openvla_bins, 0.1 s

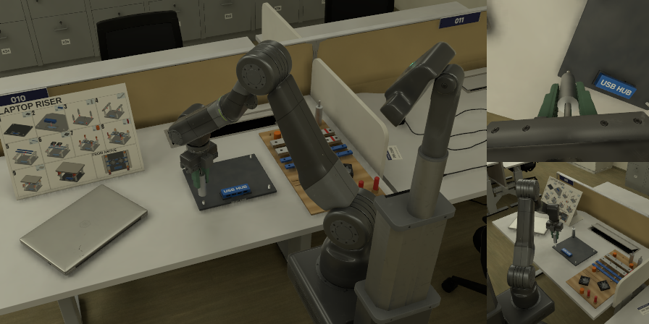R -128 59 1754, 2 79 61, 68 -46 57, 25. Base. Camera 1213, -2 -79 -61

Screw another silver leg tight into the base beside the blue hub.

128 133 132 128 128 128 35 128 128 128
